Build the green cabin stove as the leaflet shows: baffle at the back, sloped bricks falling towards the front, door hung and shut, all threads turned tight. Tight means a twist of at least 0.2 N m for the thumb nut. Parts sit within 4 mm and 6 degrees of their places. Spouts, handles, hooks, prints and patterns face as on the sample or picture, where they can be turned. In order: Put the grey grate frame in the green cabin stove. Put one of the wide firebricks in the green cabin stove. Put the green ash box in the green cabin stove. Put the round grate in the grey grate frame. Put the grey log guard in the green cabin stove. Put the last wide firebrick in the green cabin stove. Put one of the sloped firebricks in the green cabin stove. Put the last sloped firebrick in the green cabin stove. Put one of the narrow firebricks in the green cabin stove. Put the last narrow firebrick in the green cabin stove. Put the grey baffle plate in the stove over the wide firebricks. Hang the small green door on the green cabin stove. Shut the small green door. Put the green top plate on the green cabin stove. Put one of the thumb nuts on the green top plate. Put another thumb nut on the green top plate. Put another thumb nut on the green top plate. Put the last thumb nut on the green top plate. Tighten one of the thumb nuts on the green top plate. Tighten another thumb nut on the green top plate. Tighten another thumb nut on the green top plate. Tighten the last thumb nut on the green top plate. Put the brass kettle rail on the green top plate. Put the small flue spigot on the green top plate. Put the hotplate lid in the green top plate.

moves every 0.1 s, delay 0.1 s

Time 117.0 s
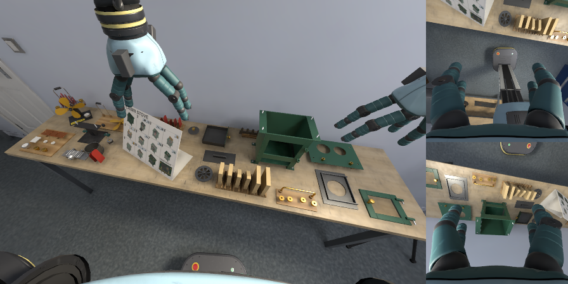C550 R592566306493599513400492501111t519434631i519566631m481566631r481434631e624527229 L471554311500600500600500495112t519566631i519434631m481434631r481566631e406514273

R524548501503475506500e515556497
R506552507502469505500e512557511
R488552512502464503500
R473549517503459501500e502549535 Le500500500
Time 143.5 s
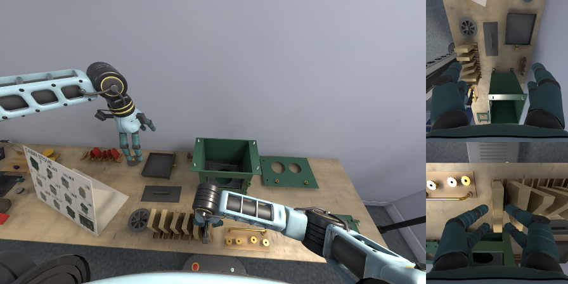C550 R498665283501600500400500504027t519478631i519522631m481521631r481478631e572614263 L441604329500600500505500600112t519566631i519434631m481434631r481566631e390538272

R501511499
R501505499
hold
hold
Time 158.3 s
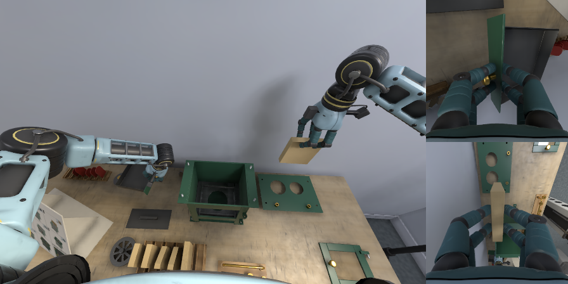C550 R574593322500600500495500400013t519486631i519516631m481516630r481486630e621556264 L433664329454588510413453518001t519509630i519492630m481492630r481509631e409569290

L520434490499516500500e487467495
L520434490499516500500e487468494
L520434490499517500500e489470492
L520434490499517499500e492471492
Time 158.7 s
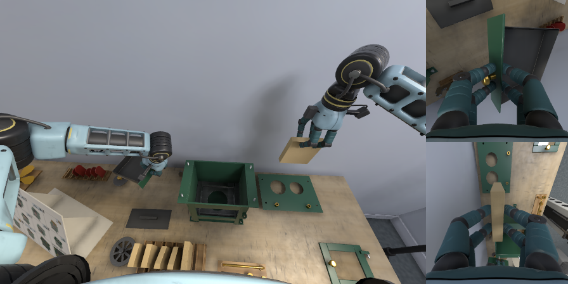C550 R574593323500600500495500400013t519486631i519516631m481516630r481486630e620556264 L440641326459589517418455535001t519509630i519492630m481492630r481509631e402558287

L520434489499517499500
L520434490499516499500
L521434490499516500500
L524436489499517500500i500537472m500536473r500461468
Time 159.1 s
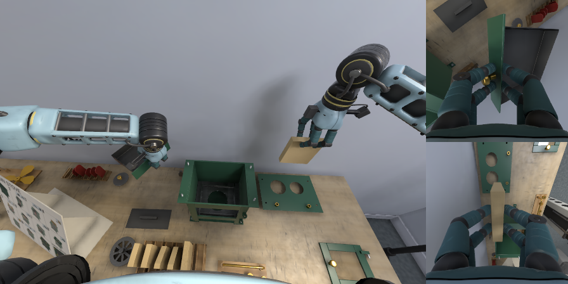C550 R574593323500600500495500400013t519486631i519516631m481516630r481486630e620556264 L447619323465591524425458551001t519509630i519492630m481492630r481509631e398548283

L530440488499519500500e507474500
L540451486499520499500e518477508
L551463485499520499500e527478516
L559479484498519499500e537484523
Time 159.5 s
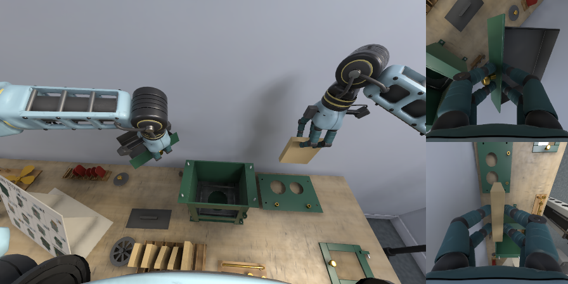C550 R574593323500600500495500400013t519486631i519516631m481516630r481486630e620556264 L458601320473592529437460567001t519509630i519492630m481492630r481509631e399540282

L564492484498518499500e544488526
L566502483498518499500
L566506483499518499500
L566507483499517499500
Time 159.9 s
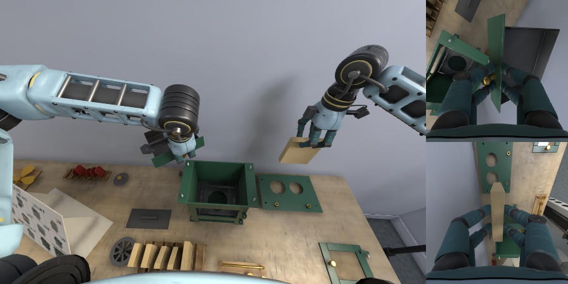C550 R574593323500600500495500400013t519486631i519516631m481516630r481486630e620556264 L479598315481593531452463580001t519509630i519492630m481492630r481509631e412535290

L565507483499517499500r500460467
L565506482499518499500
L563502482499519498500
L552491482498520498500
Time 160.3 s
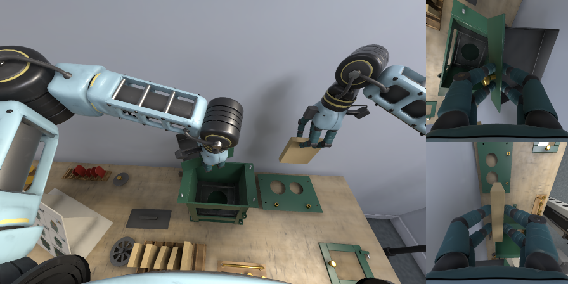C550 R574593323500600500495500400013t519486631i519516631m481516630r481486630e620556264 L499601311486594532467465588001t519509630i519492630m481492630r481509631e431536297

L535477484498522498500
L511462487498521499500
L491452490499520499500
L480453493499516499500
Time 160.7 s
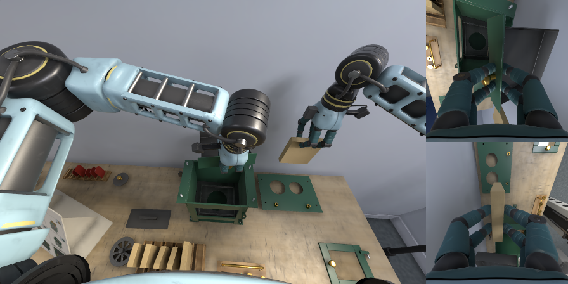C550 R574593322500600500495500400013t519486631i519516631m481516630r481486630e619556264 L512594306497595530492470595001t519509630i519492630m481492630r481509631e438535298

L479461496499512499500e473487491
L486475497500507500500
hold
hold
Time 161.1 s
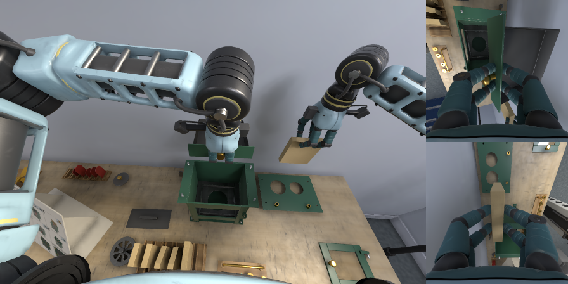C550 R574593323500600500495500400013t519486631i519516631m481516630r481486630e620556264 L507582305502596529504471596001t519509630i519492630m481492630r481509631e430531295

Rt500516493i500472485m500473485 Lm500535474r500460466
hold
hold
hold
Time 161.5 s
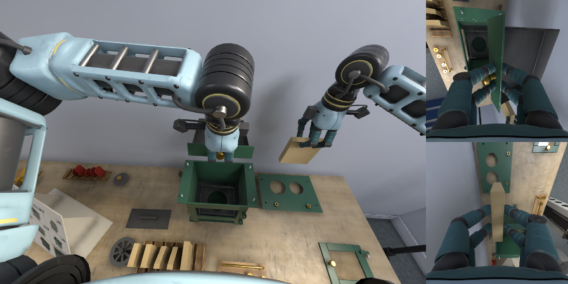C550 R574593323500600500495500400014t519486631i519516631m481516630r481486630e620556264 L507582305501596528505471596001t519509630i519492630m481492630r481509631e429530295

hold
L498498498
hold
hold
hold
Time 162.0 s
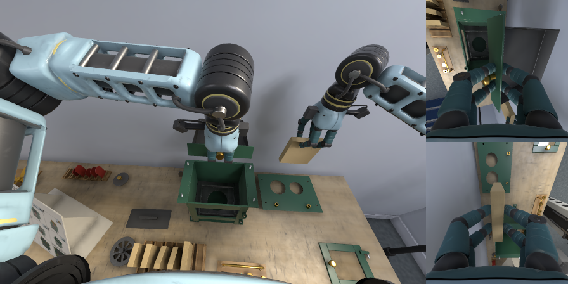C550 R574593323500600500495500400014t519486631i519516631m481516630r481486630e620556264 L507582305501596529505471596001t519509630i519492630m481492630r481509631e429530295

hold
B493500500
B481500500
L498497495 B468500500
L498495491 B457501500
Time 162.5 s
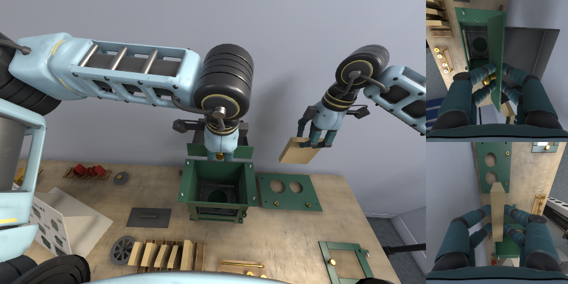C551 R574594322500600499495499400014t519486631i519516631m481516630r481486630e620556261 L506582304501596528504472596001t519509630i519492630m481492630r481509631e429530292

B447501500
Li500536473m500535475r500460465 B440501500
B438501500
B438501500
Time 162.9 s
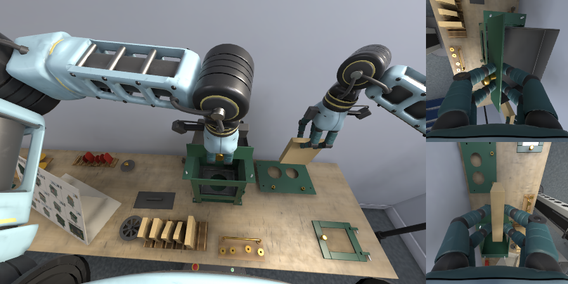C550 R574593322500600500495500400014t519486631i519516631m481516630r481486630e620556263 L506581304501596529505471596001t519509630i519492630m481492630r481509631e429530295

B441500500
B447500500
B455501499
B466501499
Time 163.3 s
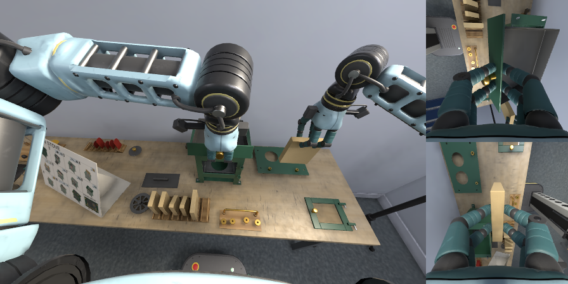C550 R574593323500600500495500400014t519486631i519516631m481516630r481486630e620556265 L506582306501596529505471596001t519509630i519492630m481492630r481509631e429530296

B478500500
hold
Ri500471484m500472484r500528484
hold
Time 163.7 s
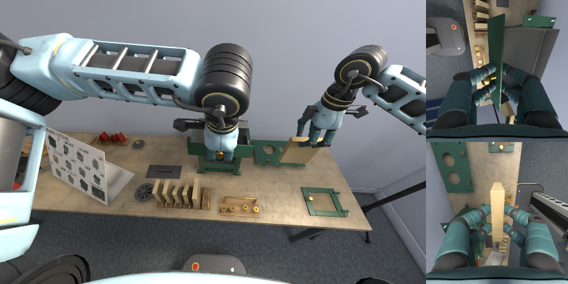C550 R574593324500600500495500400014t519486631i519516631m481516630r481486630e620557267 L506582306501596529504471596001t519509630i519492630m481492630r481509631e430531298

hold
hold
hold
hold
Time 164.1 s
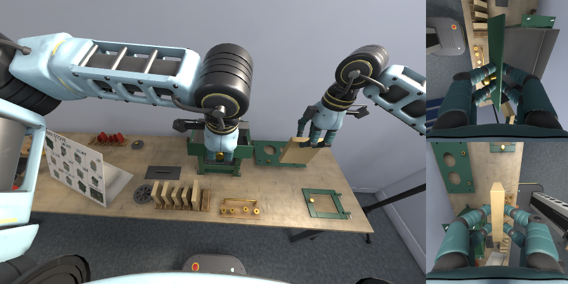C550 R574593322500600500495500400013t519486631i519516631m481516630r481486630e620556262 L506582305501596528504472596001t519509630i519492630m481492630r481509631e429530294

hold
hold
L500492519500500500500
L501487533
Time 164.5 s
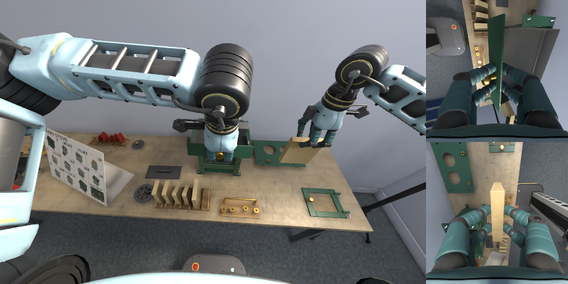C550 R574593323500600500495500400013t519486631i519516631m481516630r481486630e620556264 L506582305501596529505471596001t519509630i519492630m481492630r481509631e429530295

L502496533
L502513522
L502535506
L500551495
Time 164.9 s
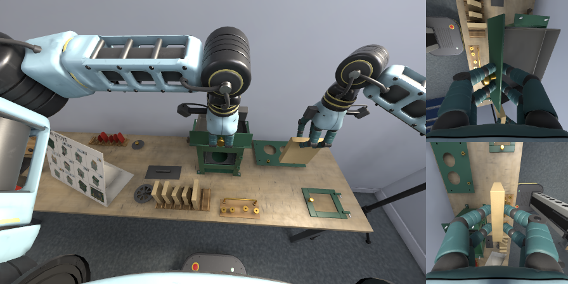C550 R574593323500600500495500400013t519486631i519516631m481516630r481486630e620556264 L507580314501596527504473596001t519509630i519492630m481492630r481509631e430532296

L499562488
L498566486t500473481i500536474m500534476r500459464
L498566485501500499500
L498566485
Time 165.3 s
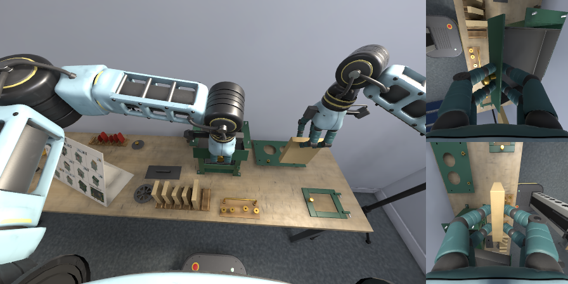C550 R574593322500600500495500400013t519486631i519516631m481516630r481486630e620556264 L508601314501596528504472596001t519509630i519492630m481492630r481509631e431540299

L498566485e509528505
L498567485
L498567485
L498566485
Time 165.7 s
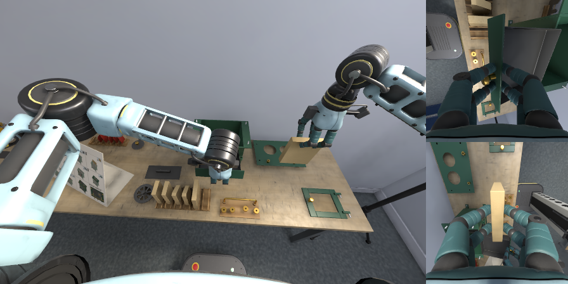C550 R574593322500600500495500400013t519486631i519516631m481516630r481486630e620556264 L508622310501596528504472596001t519509630i519492630m481492630r481509631e434551301

L498566484
L498566485
L498565487e514536496
L498563491e514536494
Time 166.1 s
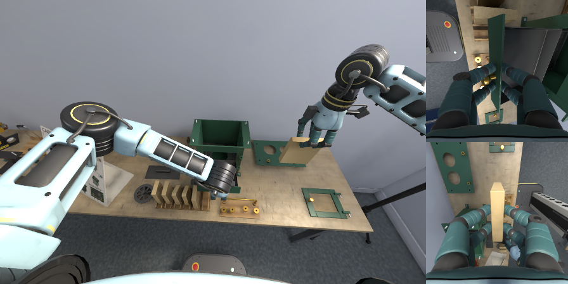C550 R574593323500600500495500400013t519486631i519516631m481516630r481486630e620556264 L507649306501596528504472596001t519509630i519492630m481492630r481509631e438564301

L498554497e512531493
L499543502e510526493
L499525503e506514496
L499511501
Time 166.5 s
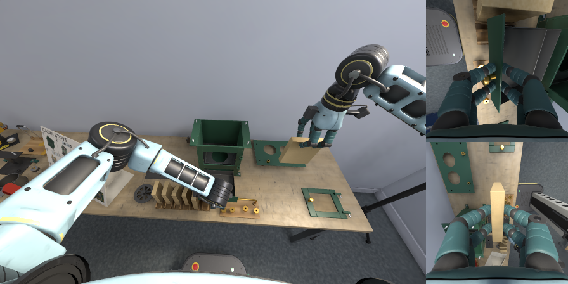C550 R574593323500600500495500400013t519486631i519516631m481516630r481486630e620556264 L507669305501596527504472596001t519509630i519492630m481492630r481509631e442575299

hold
hold
hold
hold
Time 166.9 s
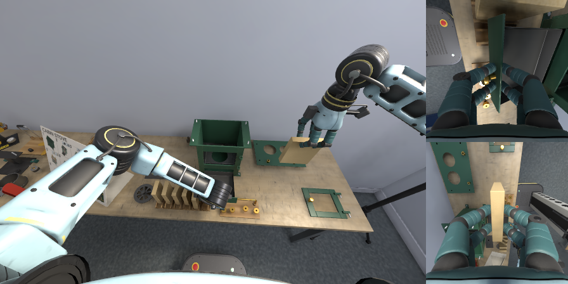C550 R574593323500600500495500400013t519486631i519516631m481516630r481486630e620556264 L507672305501596528504472596001t519509630i519492630m481492630r481509631e443577298

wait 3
L500498499
hold
Lt500473482m500534477r500459463
hold
L499497499
hold
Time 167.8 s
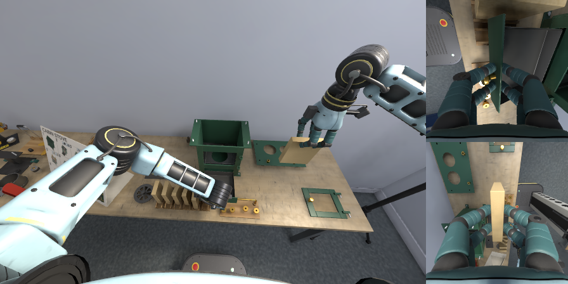C550 R574593323500600500495500400013t519486631i519516631m481516630r481486630e620556264 L507672306501596527504472596001t519509630i519492630m481492630r481509631e443577298

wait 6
R498498498
hold
hold
L500501505501500499500
R499498498 L501503510501499498500
L501504514
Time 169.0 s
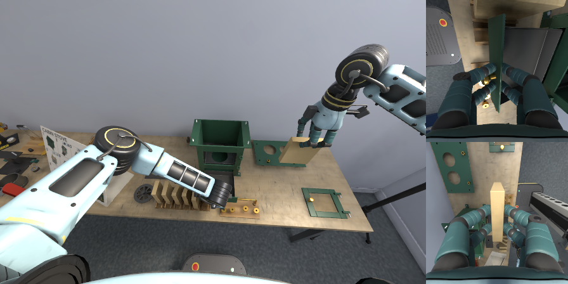C550 R574593322500600500495500400013t519486631i519516631m481516630r481486630e620556264 L508673307502596527504473596001t519509630i519492630m481492630r481509631e443577298

L501504514502499499500
L500503512503500499500
L500503511504500499500
L499505510506500499500
